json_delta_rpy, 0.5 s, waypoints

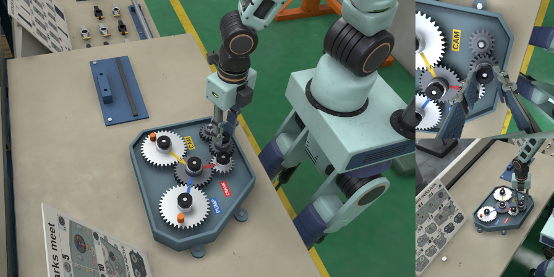R 299 -32 101, 0 0 -100, -91 -41 1, 31. Base. Camera 605 551 828, -27 -60 -75, -94 34 7

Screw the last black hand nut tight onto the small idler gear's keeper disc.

{"arm": {"position": {"x": 0.0, "y": 0.0, "z": 0.2}, "grip": 0.33}}
